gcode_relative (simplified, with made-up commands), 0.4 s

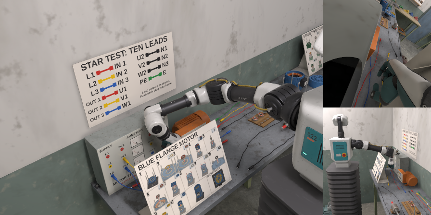R 246 -574 113, 15 -10 -98, -98 7 -16, 11, tips 17 28 106, 17 66 108, 7 43 74, -10 40 66, -21 39 60. Base. Camera 697 383 1004, -35 -78 -52, -88 46 -9

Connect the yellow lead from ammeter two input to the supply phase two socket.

G91 G1 X1.3 Y-0.5 Z-0.4 A0.0 B0.2 C0.0 S11.3
M100 (base) -4.3 37.8 -5.4
